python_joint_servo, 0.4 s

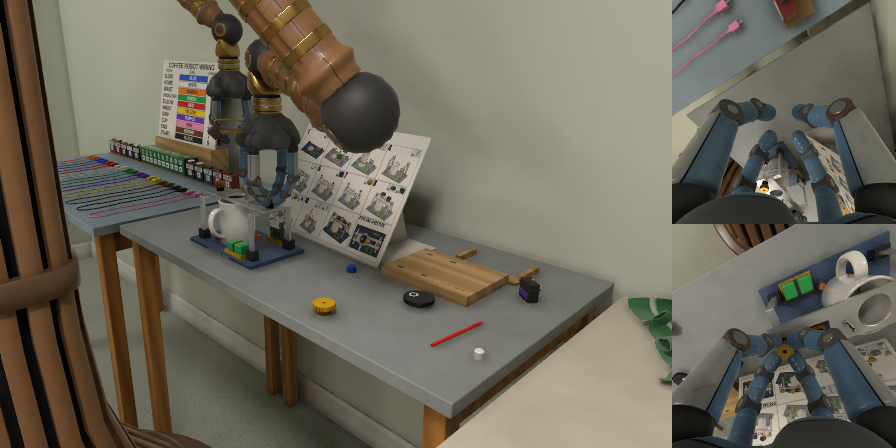R joints 60 44 -116 129 40 -102 52, 400 -88 143, 0 1 -100, 93 38 0, 17, tips 0 -18 178, 19 -1 178, 1 19 179, -17 1 178. L joints 52 100 -128 114 83 -52 -102, 576 310 207, 0 0 -100, 96 28 0, 36, tips 0 28 179, 28 0 179, 0 -27 179, -28 0 178. Torso joints 523. Base. Camera -281 -1000 452, 66 68 -31, 72 -69 1
right.servo_j([1.044, 0.765, -2.021, 2.257, 0.694, -1.788, 0.915])
right.gripper.move(0.017)
right.move_thumb(0.000, -0.018, 0.178)
right.move_index(0.019, -0.001, 0.178)
right.move_middle(0.001, 0.019, 0.179)
right.move_ring(-0.017, 0.001, 0.178)
left.servo_j([0.905, 1.740, -2.230, 1.993, 1.441, -0.901, -1.783])
left.gripper.move(0.036)
left.move_thumb(0.000, 0.028, 0.179)
left.move_index(0.028, 0.000, 0.179)
left.move_middle(0.000, -0.027, 0.179)
left.move_ring(-0.028, 0.000, 0.178)
torso.move(0.523)
base.move(0.000, 0.000, 0.000)

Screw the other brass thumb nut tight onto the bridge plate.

right.servo_j([1.054, 0.755, -2.027, 2.261, 0.676, -1.793, 0.988])
right.gripper.move(0.002)
right.move_thumb(0.001, 0.005, 0.163)
right.move_index(-0.013, 0.007, 0.156)
right.move_middle(-0.008, -0.014, 0.155)
right.move_ring(0.015, -0.008, 0.156)
left.servo_j([0.904, 1.739, -2.231, 1.992, 1.440, -0.901, -1.782])
torso.move(0.524)
